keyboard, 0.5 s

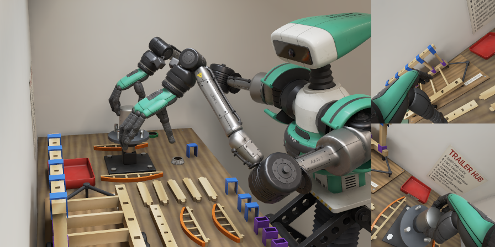R -170 495 1645, 0 100 0, -98 0 -20, 49, tips 16 17 124, 20 80 125, 4 81 126, -13 72 121, -27 75 109. L -82 447 1238, 0 100 0, 97 0 26, 96, tips 15 12 123, 21 -106 124, 4 -106 125, -13 -107 122, -28 -104 102. Base. Camera 1541, 1 31 95, 100 -2 0

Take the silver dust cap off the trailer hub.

R> a6 r52 w20 x15 ring 0 1 1
